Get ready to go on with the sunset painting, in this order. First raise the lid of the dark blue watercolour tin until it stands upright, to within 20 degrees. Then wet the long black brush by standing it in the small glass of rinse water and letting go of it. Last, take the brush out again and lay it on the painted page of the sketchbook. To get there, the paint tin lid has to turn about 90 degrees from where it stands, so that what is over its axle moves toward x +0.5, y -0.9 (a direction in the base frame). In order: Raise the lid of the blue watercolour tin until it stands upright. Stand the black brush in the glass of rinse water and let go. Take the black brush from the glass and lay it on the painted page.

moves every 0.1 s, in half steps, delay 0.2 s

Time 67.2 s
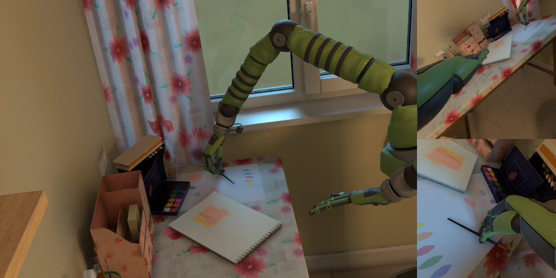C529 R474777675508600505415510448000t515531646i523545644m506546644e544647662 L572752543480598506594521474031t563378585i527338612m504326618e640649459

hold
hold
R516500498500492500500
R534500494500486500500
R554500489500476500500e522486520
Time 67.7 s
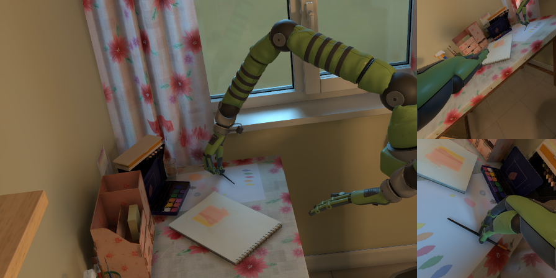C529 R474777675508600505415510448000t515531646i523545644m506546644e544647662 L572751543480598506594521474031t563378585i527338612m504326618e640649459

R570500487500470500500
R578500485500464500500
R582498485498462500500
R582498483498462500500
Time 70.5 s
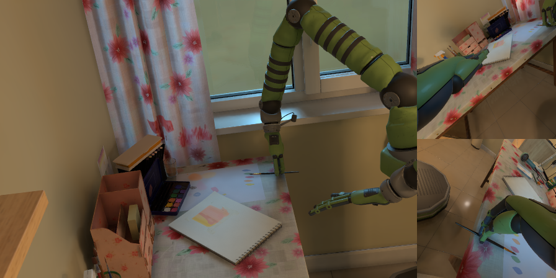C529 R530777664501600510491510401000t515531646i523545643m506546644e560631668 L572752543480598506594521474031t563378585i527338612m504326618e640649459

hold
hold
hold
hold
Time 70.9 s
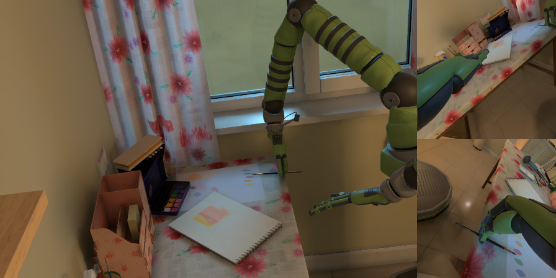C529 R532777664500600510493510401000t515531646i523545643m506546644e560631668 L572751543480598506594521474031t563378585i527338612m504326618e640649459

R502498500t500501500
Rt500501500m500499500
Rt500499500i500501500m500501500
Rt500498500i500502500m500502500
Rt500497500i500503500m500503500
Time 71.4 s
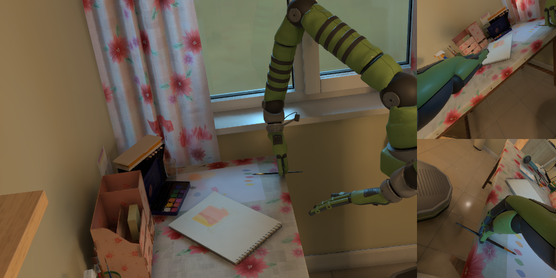C529 R532777664501600510492510401000t514531646i523545643m506546644e560631668 L572752543480598506594521474031t563378585i527338612m504326618e640649459

Rt500496500i500504500m500504500
Rt500493500i500510500m500509500
Rt500495500
Rt500498500
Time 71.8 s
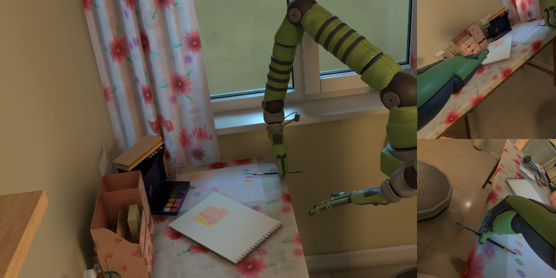C529 R532777664501600510492510401007t514528646i523549643m506550644e560631668 L572751543480598506594521474031t563378585i527338612m504326618e640649459

hold
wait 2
R510498500
R522498500500502500500e512498510
R536498500
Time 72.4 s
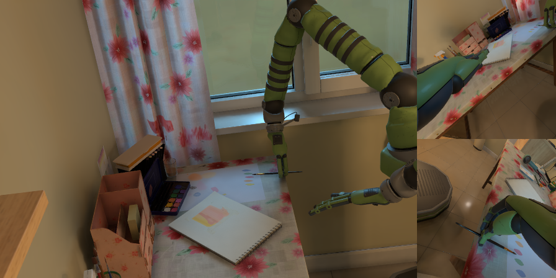C529 R532777664501600510492510401017t514525646i523556643m506557644e560631668 L572751543480598506594521474031t563378585i527338612m504326618e640649459

R544498499500504500500
R542500499
R530504498
R518508498
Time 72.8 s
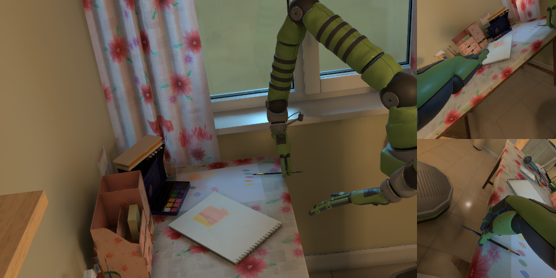C529 R537777664501599510491510401017t514525646i523557643m506557644e563630670 L572751543480598506594521474031t563378585i527338612m504326618e640649459

R510510498
R506510500
hold
hold
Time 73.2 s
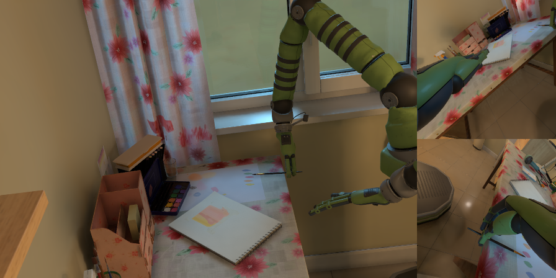C529 R540779663501600510491510401017t514525646i523557643m506557644e563631671 L572751543480598506594521474031t563378585i527338612m504326618e640649459

hold
hold
Rt500505500i500496500m500495500
hold
Rt500505500i500496500m500495500
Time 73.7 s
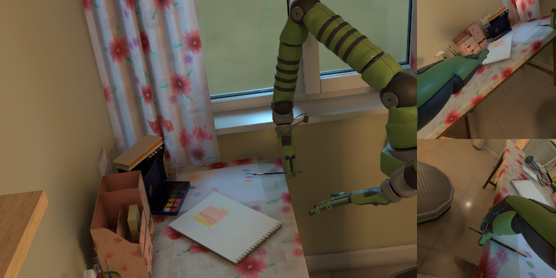C529 R540779663501600510491510401012t514527646i523554644m506554644e563631671 L572751543480598506594521474031t563378585i527338612m504326618e640649459

Rt500504499i500496500m500495500
Rt500504499i500496500m500495500
Rt500499500i500495500m500499500
Rt500503500i499498499m500498499
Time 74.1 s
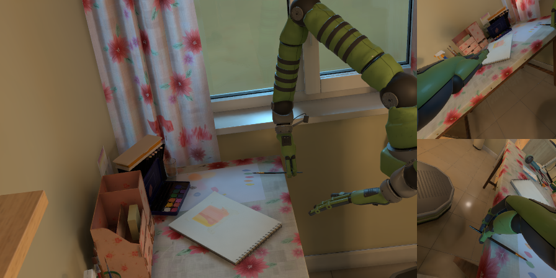C529 R540779663501600510491510401004t515532646i523551644m506550644e563631671 L572751543480598506594521474031t563378585i527338612m504326618e640649459

Rt501509500i498496498m500497498
Rt501516499i498494496m500495497
Rt501516499i499493496
Ri499492497m499494497
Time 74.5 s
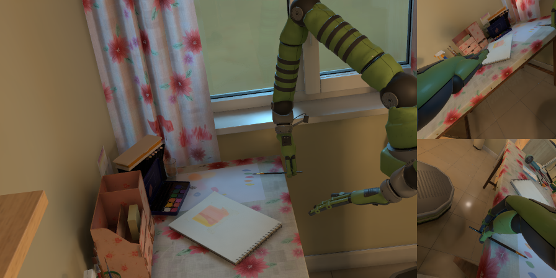C529 R540779663501600510491510401003t515532646i523550644m507550644e563631671 L572751543480598506594521474031t563378585i527338612m504326618e640649459

hold
Ri498492497
Ri498492496
hold
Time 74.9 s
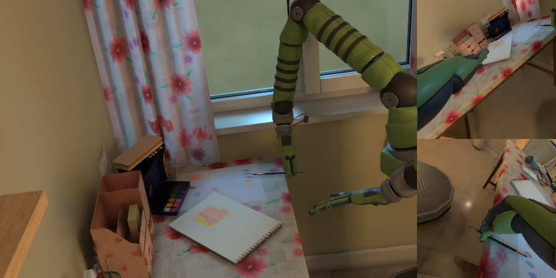C529 R540779663501600510491510401002t514533646i523550644m506550644e563631671 L572751543480598506594521474031t563378585i527338612m504326618e640649459

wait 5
R498480500
R492458500
R480432500508500506500
R468420500518500512500
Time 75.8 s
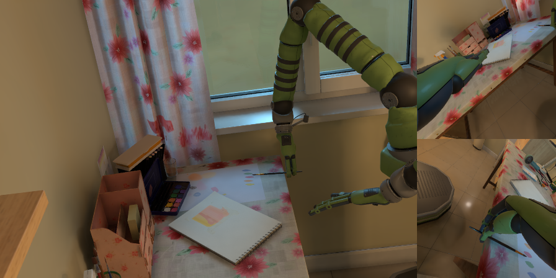C529 R539776663501599510491510401002t514533646i523550643m506550644e563629670 L572751543480598506594521474031t563378585i527338612m504326618e640649459

R456426501528498520500
R450440503536496524500e529436454
R448452503540496525500
R448458505542496525500 L502498500
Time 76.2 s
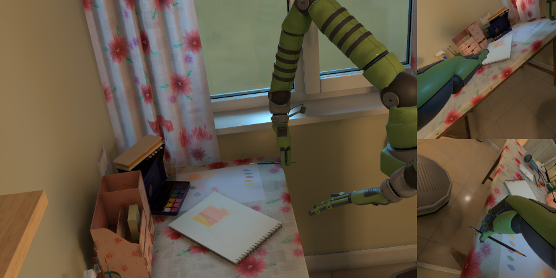C529 R531765664491596525490524403002t514533646i523550643m506550644e567618662 L572752543480598506594521474031t563378585i527338612m504326618e640649459

R448460505542496525500
R448462503542494527500
R448462505542494527500
R450464505542494525500
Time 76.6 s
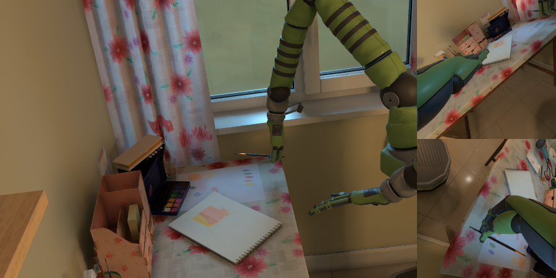C529 R523759666478588543488542410002t514533646i523549643m506550644e571612657 L572751543480598506594521474031t563378585i527338612m504326618e640649459

R450462507542494523500
R446464509544494523500
R444464509544492519500
R440464511546488513500
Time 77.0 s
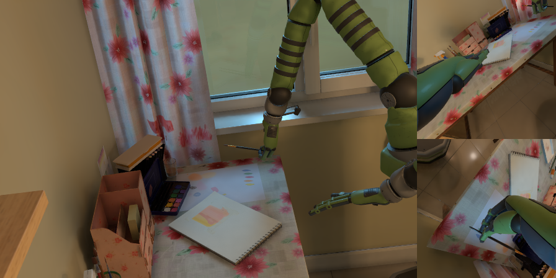C529 R513752668465569563483562423002t514533646i523549643m506550644e575611660 L572751543480598506594521474031t563378585i527338612m504326618e640649459

R442468513546486501500
R444470515546484493500
R446474517544484485500
R450476517544482481500
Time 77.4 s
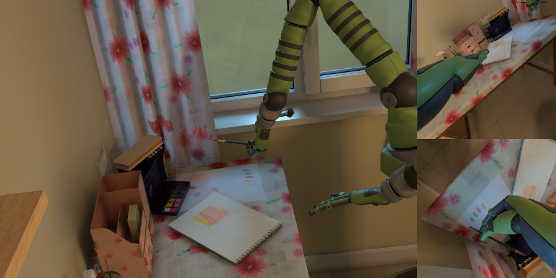C529 R504747671458553574486577438002t514533646i523549643m506550644e570613657 L572751543480598506594521474031t563378585i527338612m504326618e640649459

R452476519542482479500
R452478519542482479500
R452478519542484479500
R452478519542484477500
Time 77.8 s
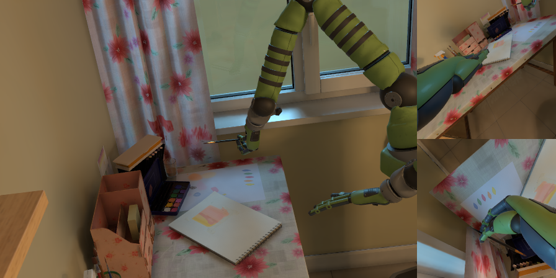C529 R495743674455539581500590457002t514533646i523549643m506550644e563615653 L572751543480598506594521474031t563378585i527338612m504326618e640649459

R454478517542484477500
R454478519542484477500
R454478519542484479500
R452478521544484479500t503514499i499493497m500492496
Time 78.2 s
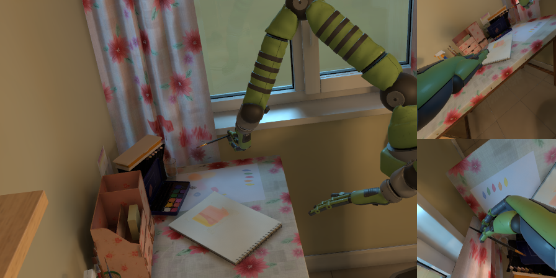C529 R487739677452526584515597479002t514533646i523549643m506550644e556620650 L572751543480598506594521474031t563378585i527338612m504326618e640649459

R452478521544482479500
R452478521542482479500
R452476523542484477500
R450478525542484477500
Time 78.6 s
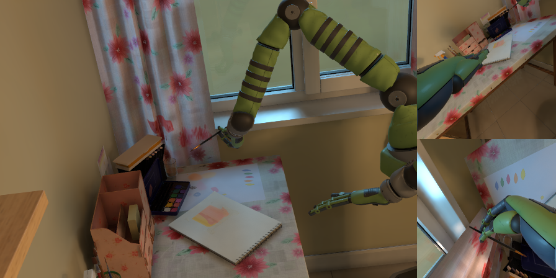C529 R477735681445511583529596507002t515533646i523549643m506550644e549626648 L572751543480598506594521474031t563378585i527338612m504326618e640649459

R446476527542486475500
R442476531540488473500
R436474535538490470500e462550488
R432474539538494468500e462556490
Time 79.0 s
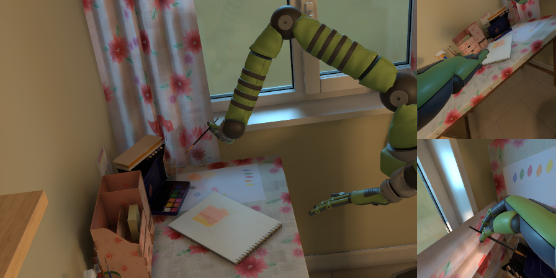C529 R469731685440501580539588528002t515533646i523549643m506550644e543632645 L572751543480598506594521474031t563378585i527338612m504326618e640649459

R429474543536496466500
R429476543536498466500
R429478541534498468500
R432484537532498470500
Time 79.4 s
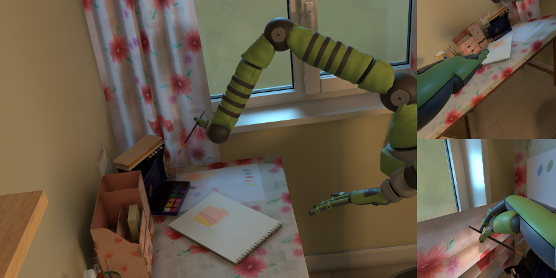C529 R456727692437497578554570547002t515533646i523549643m506550644e537641643 L572751543480598506594521474031t563378585i527338612m504326618e640649459

R440498529526498474500
R448514517520498480500
R462526504512498488500
R476528498
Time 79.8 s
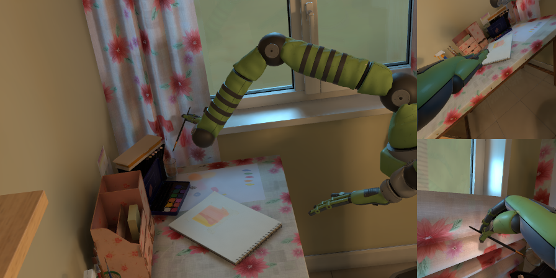C529 R446727696436495577563554556002t515533646i523549643m506550644e531652640 L572751543480598506594521474031t563378585i527338612m504326618e640649459

R488520496
R498510498502500500500
hold
hold
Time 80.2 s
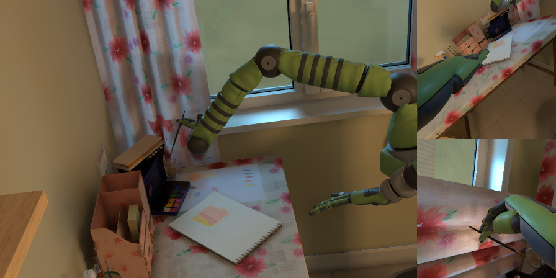C529 R443731696436495576564552557002t515533646i523549643m506550644e529658639 L572751543480598506594521474031t563378585i527338612m504326618e640649459

R502496500
Rt501514498m499493496
R500502498
R496512496500498498500
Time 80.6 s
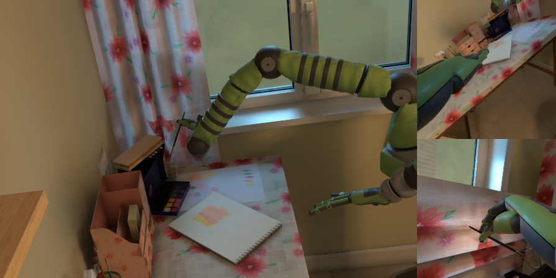C529 R443731696436494576564552557002t515533646i523549643m506550644e529658638 L572751543480598506594521474031t563378585i527338612m504326618e640649459

R494526494e492532502
R494536494
R496544494
R496542494
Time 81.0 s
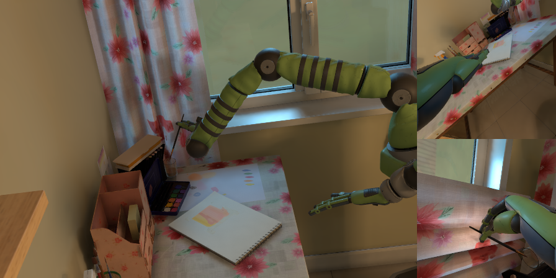C529 R442735695435495576564551558002t514533646i523550643m506550644e528662638 L572751543480598506594521474031t563378585i527338612m504326618e640649459

R496538492
R494532492
R494530492
R492528492
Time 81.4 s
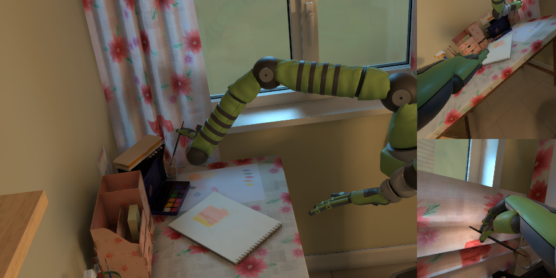C529 R441742694435495576564551558002t514533646i523550643m506550644e526668637 L572751543480598506594521474031t563378585i527338612m504326618e640649459

R492526492
R492524494
R494518494
hold
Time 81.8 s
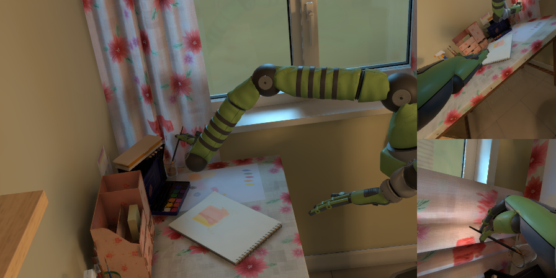C529 R439746693435495576564551558002t514533646i523550643m506550644e525673636 L572751543480598506594521474031t563378585i527338612m504326618e640649459

hold
hold
hold
Rt501507500i499497499m500496498
Rt499500500i500499500m500499500
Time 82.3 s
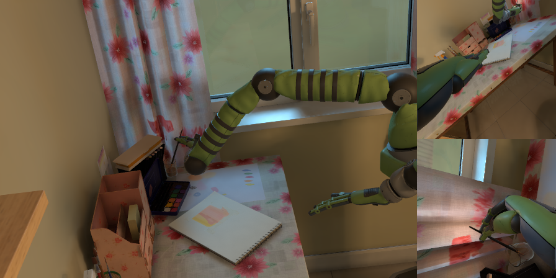C529 R439748692435495576564551558002t514533646i523550643m506550644e525675635 L572751543480598506594521474031t563378585i527338612m504326618e640649459

Rt500499500i500501500m500501500
Rt500499500i500502500m500502500
Rt500498500i500502499m500502499
Rt500497500i500503499m500502499
